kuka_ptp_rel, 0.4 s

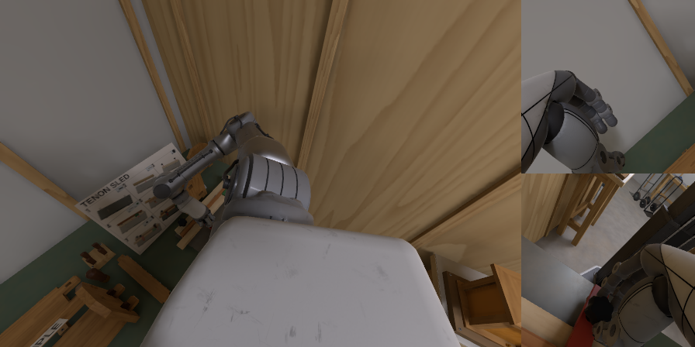R joints 24 72 -52 112 97 -89 -121, 364 -417 904, 1 0 -100, -94 35 0, 24, tips 15 30 134, 27 73 135, 6 67 133, -11 44 63. L joints 44 48 -40 118 38 -55 35, 692 118 1202, 33 -23 -91, -75 52 -41, 32, tips 15 -27 134, 25 -75 135, 7 -74 135, -11 -75 131. Torso joints 892. Base. Head -81 46. Camera 69 -81 1592, 11 -69 -72, -99 -16 0

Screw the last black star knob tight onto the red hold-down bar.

R: PTP_REL {A1 -5.08, A2 4.36, A3 4.62, A4 -1.53, A5 8.61, A6 13.90, A7 14.96}
R: GRIP(8.7)
R: SET_thumb({thumb_x -1.0, thumb_y -3.0, thumb_z 2.2})
R: SET_index({index_x -0.1, index_y 2.2, index_z 0.3})
R: SET_middle({middle_x 0.5, middle_y 2.2, middle_z 0.8})
R: SET_ring({ring_x 0.0, ring_y 1.6, ring_z -1.8})
L: PTP_REL {A1 0.17, A2 0.11, A3 0.09, A4 0.14, A5 0.19, A6 -0.17, A7 0.07}
SET_torso({t1 -2.0})
